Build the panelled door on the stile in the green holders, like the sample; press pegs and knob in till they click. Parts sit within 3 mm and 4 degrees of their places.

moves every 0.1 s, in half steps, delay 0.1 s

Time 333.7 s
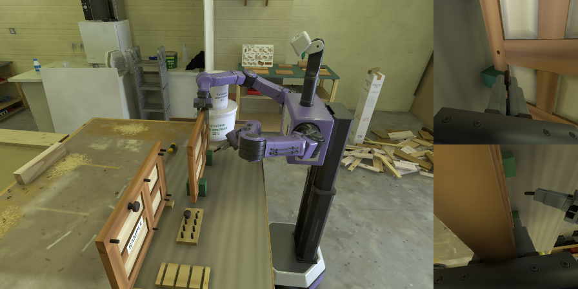C530 R482645553496592462600500490029e545607630 L503676546422560517449423538009e532619454

L499544628494516544500
L502552624494516544500e482538665
L502558620494516544500e496550656
L504562613492516543500e508558644
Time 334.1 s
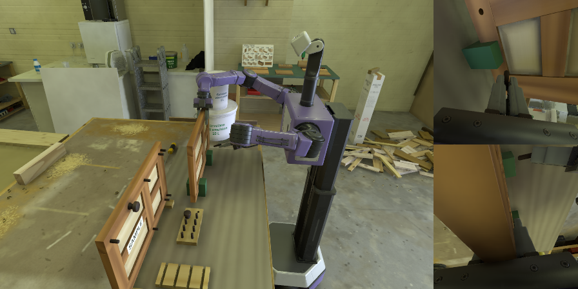C530 R482645553496592462600500490029e545607630 L504684567411539523474414544009e525621483

L501562604492516541500e516574623
Re497512506 L493552584493514537500e517578582
L479542559494510531500e514578545
L463526534
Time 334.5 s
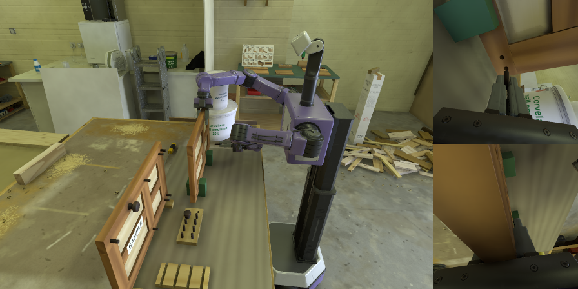C530 R482645553496592462600500490029e545607630 L505693584406518530499413549009e527633504

L454516516496502509500
L460508505
hold
hold
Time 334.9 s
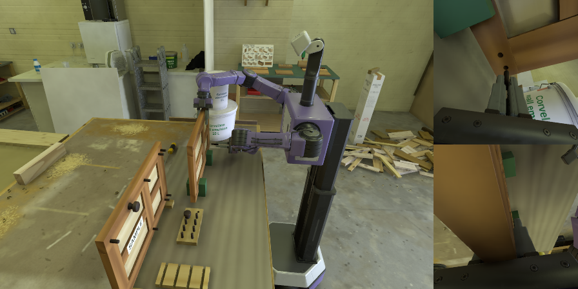C530 R482645553496592462600500490029e545607630 L500695587406513532505413550009e528640506

hold
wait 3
L492504501
L489506502
hold
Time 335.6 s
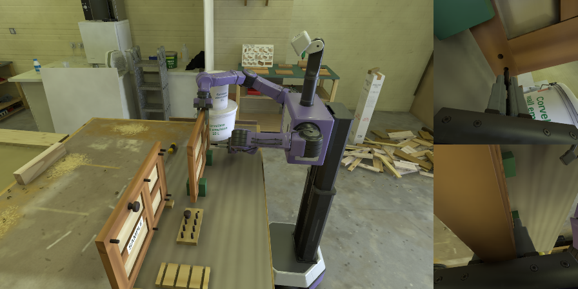C530 R482645553496592462600500490029e545607630 L499695587406513531505414550009e528640505

hold
hold
L494504501500498500500
L493504503500496500500
L491504502
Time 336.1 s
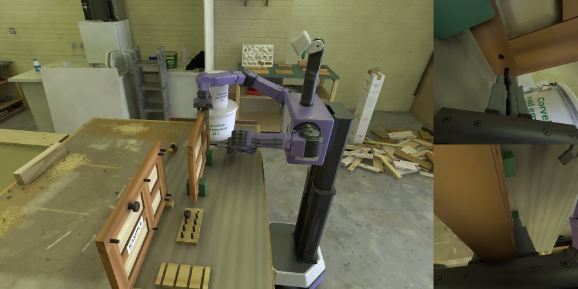C530 R482645553496592462600500490029e545607630 L498695587406513531505414550009e528640505

L487502504
L483502503
L481502503
L486504501
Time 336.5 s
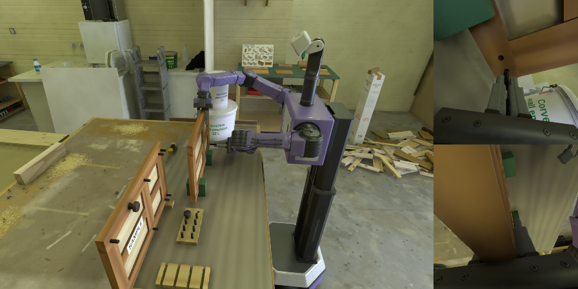C530 R482645553496592462600500490029e545607630 L497695588405512530504414550009e528641506

hold
hold
hold
L492502501
L487502502
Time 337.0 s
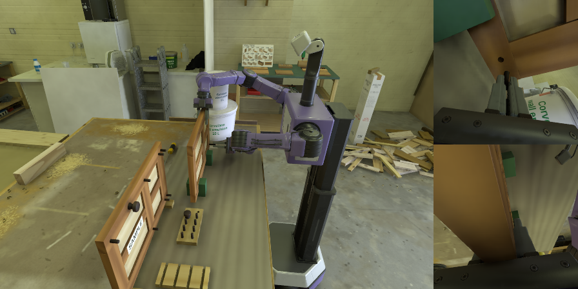C530 R482645553496592462600500490029e545607630 L496696588405512530504414550009e528641505

L483502503
L481504503
L481504503
L481504503
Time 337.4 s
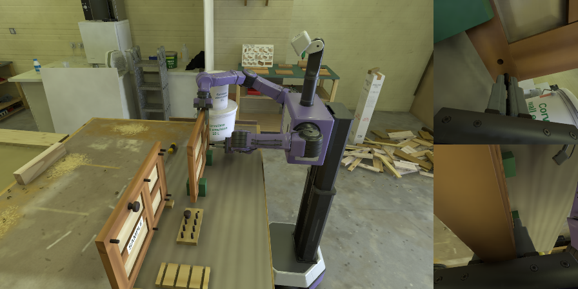C530 R482645553496592462600500490029e545607630 L494695588405512530504414550009e528641505

L481502503
L481502503
L481502503
L479504502
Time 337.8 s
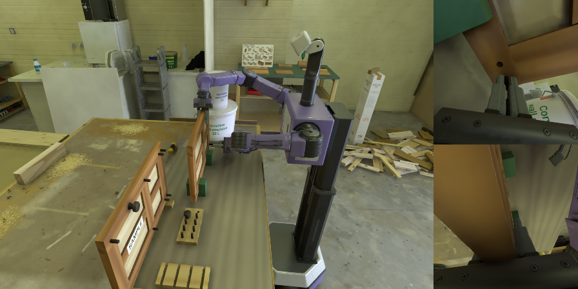C530 R482645553496592462600500490029e545607630 L492695588405512530504414550009e528642504

L473504503
L469504502
L467504502
L467502502
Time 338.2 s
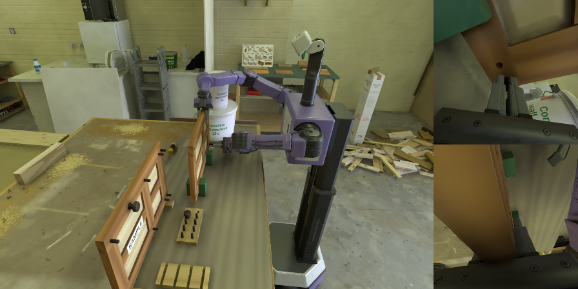C530 R483645553496592462600501490029e545607630 L491695588406513530504414550009e528642504

L496504501
hold
L500504500
hold
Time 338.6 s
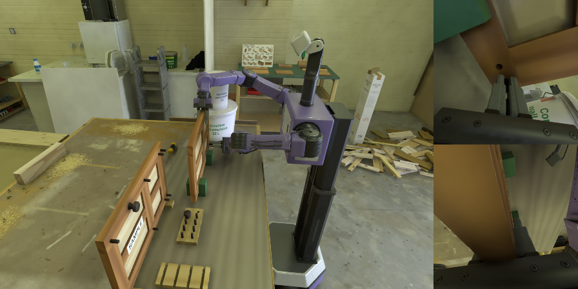C530 R482645553497592462600500490029e545607630 L490695588405512530505414550009e528642504

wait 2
L502502498
hold
L504502499
hold
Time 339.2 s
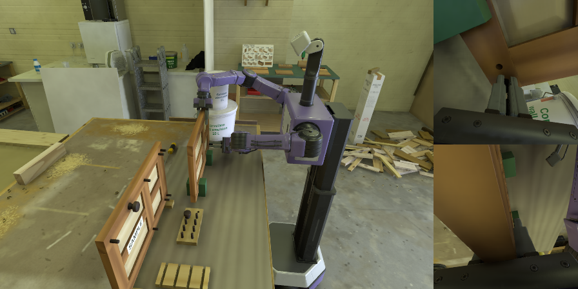C530 R482645553496592462600500490029e545607630 L490695588405512530505414550009e527642504

hold
R494524501 L498502502
hold
hold
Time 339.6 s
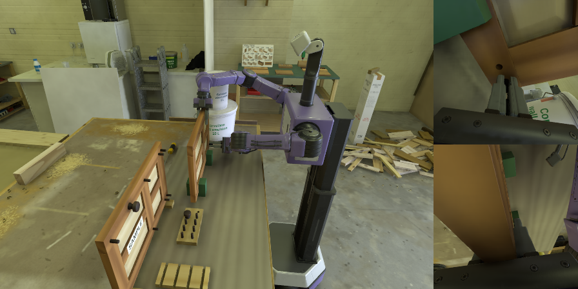C530 R482645553496592462600500490029e545607630 L490695588405512530504414550009e527642504

hold
L498502500500500500511
hold
hold
hold
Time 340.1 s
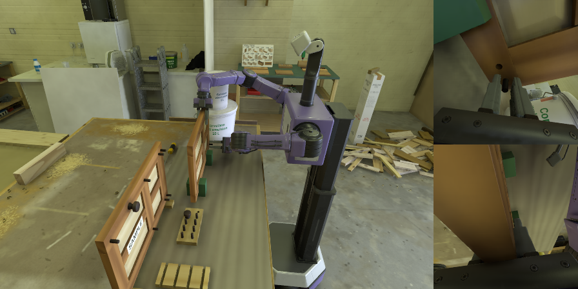C530 R482645553496592462600500490029e545607630 L490695588405512530504414550020e527642504

hold
L513502496
L536500490
L555496478497500495500
L561490465491502492500
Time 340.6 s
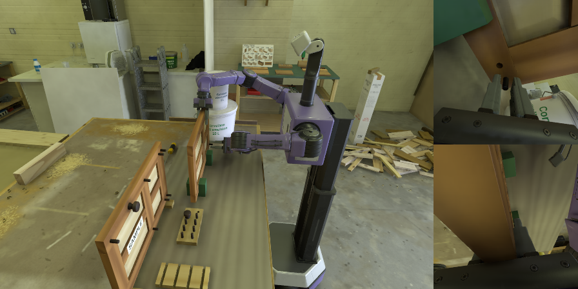C530 R482645553496592462600500490029e545607630 L493695587405512530504414550020e527641504

L550484438483502483500
L532476412476504475503
L509468394471502468500
L493464383468502466500
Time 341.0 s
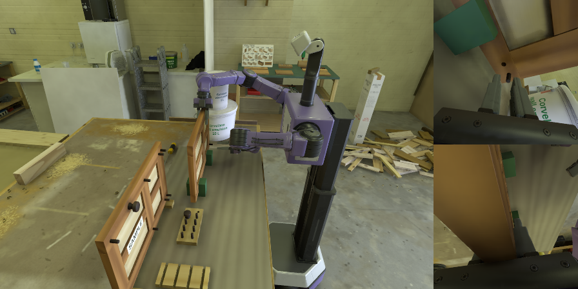C530 R482645553496592462600500490029e545607630 L503692578407522530499418557020e525634497

L482460379468502466500
L474460377467504468500e524440346
L470460377467504470500e539444344
L466462376467506470500
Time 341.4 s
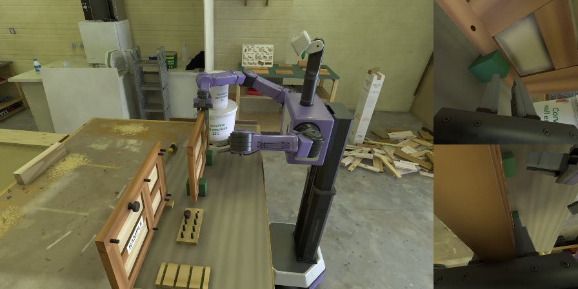C530 R482645553496592462600500490029e545607630 L501686558414545525485431571023e526625472

L464464375467506472500
L462466373466506473500
L460470373468508476500
L460474373467510478500
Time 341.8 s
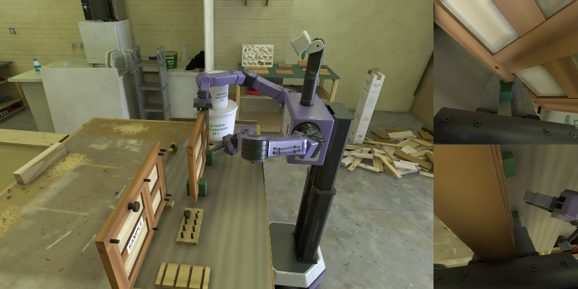C530 R482645553496592462600500490029e545607630 L496679536424562517478450584023e536617448

L463480371469512480500
L465484370469514482500
L470492366471516482500
L474498365472518485500
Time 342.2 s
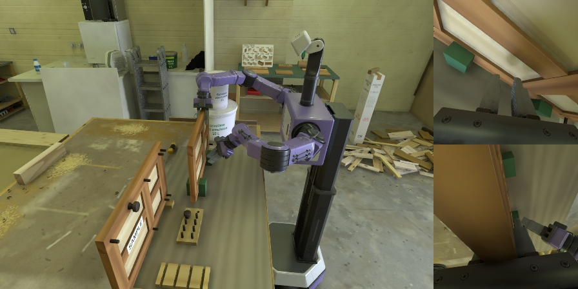C530 R482645553496592462600500490029e545607630 L491675514432573510479469593023e550616431

L480506366474520485500
L486514367476522487500
L494522369480522488500
L500528368482522489500
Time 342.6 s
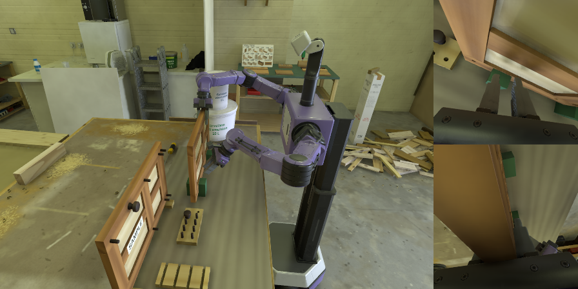C530 R482645553496592462600500490029e545607630 L488675491440580505488485598023e566621419

L505532371484522489500
L507534371486522489500
L509534376488520490500
L510530382490518490500
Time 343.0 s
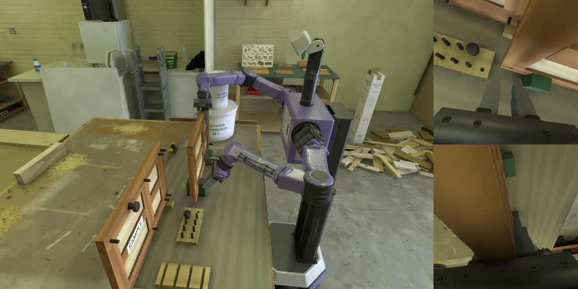C530 R482645553496592462600500490029e545607630 L489679469445584505501494600023e583633413

L506520401491512492500
L503512427493508495500
L498506457
hold
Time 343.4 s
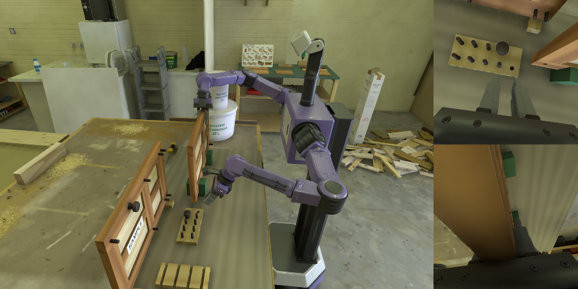C530 R482645553496592462600500490029e545607630 L491683451450586506509499600023e593641412

hold
hold
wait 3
L495502503
hold
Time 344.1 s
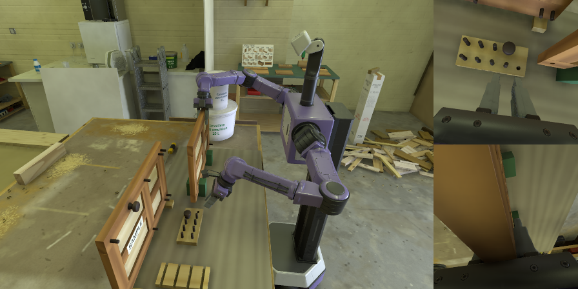C530 R482645553496592462600500490029e545607630 L491683448450586505510500600023e594642412

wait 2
L485514503
L473530503500500498500
L461550503
L453564503498500498500
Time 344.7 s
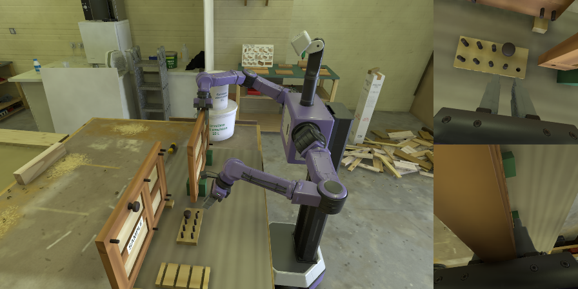C530 R482645553496592462600500490029e545607630 L489686448450587505510500600023e593641412

L452570505
L457566504
L467556504
L475542504
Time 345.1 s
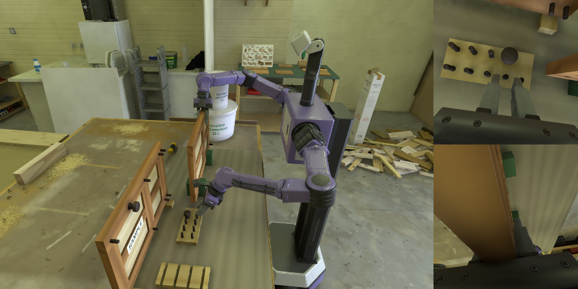C530 R482645553496592462600500490029e545607630 L482697449451587505510500600023e584635413

L483526503
hold
hold
L496502501500500500477
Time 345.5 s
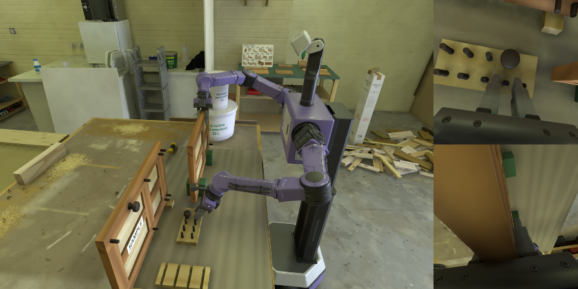C530 R482645553496592462600500490029e545607630 L479701449451587505510500600023e580632414

hold
hold
hold
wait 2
L496482501
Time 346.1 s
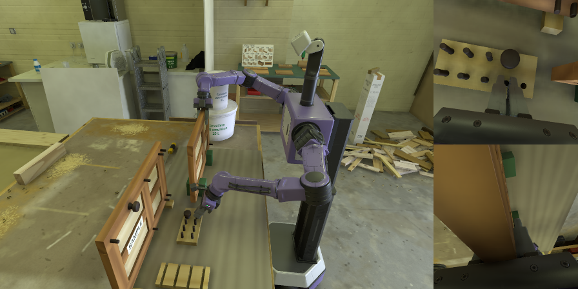C530 R482645553496592462600500490029e545607630 L480701449451587505510500600008e580633414

L496462501
L493440503
L497432508498502502500
L504430535490504508500
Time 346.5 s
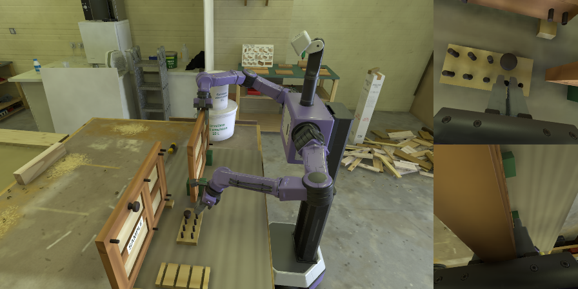C530 R482645553496592462600500490029e545607630 L480694449451587505510500600008e581633413

L514436566481506515500
L523448598476508522500
L525458616473508526500
L528466627475508526500
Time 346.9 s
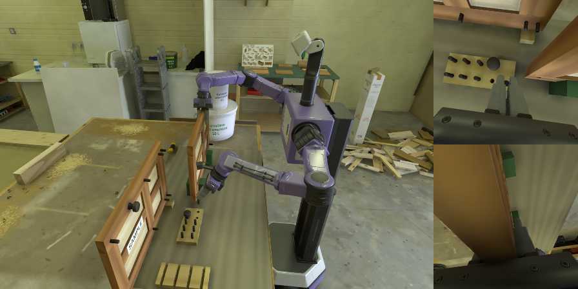C530 R482645553496592462600500490029e545607630 L483683460443582498513512598008e582633413

L527470631477508528500e426448527
L526472633477510528500e410440538
L526472635476514530500
L524472635476518532500
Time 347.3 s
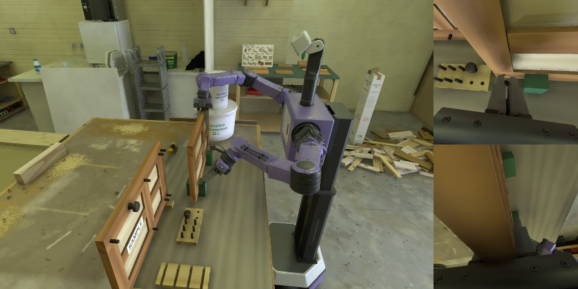C530 R482645553496592462600500490029e545607630 L488677482430570489514529595008e571625417

L524470635476520532500
L522472632476522532500
L521476628476524532500
L520482624476526532500
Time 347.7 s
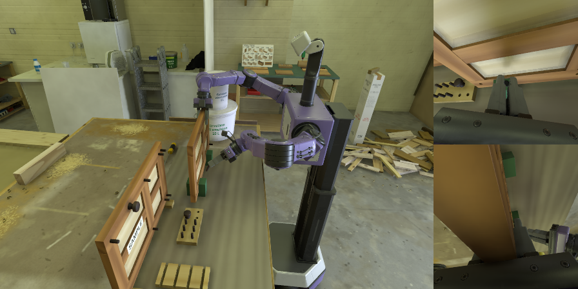C530 R482645553496592462600500490029e545607630 L493672505416554489517545588008e552611432

L519486619476528532500
L518490613476530530500
L517494609475530528500
L516500603475532528500
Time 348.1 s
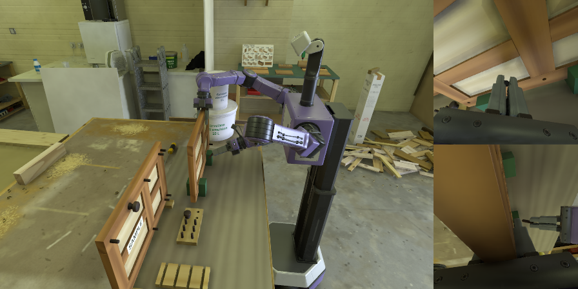C530 R482645553496592462600500490029e545607630 L497669524407536497520561577008e538602456

L515506598473532526500
L513512594473532526500
L514516592473530526500
L514522588473532526500
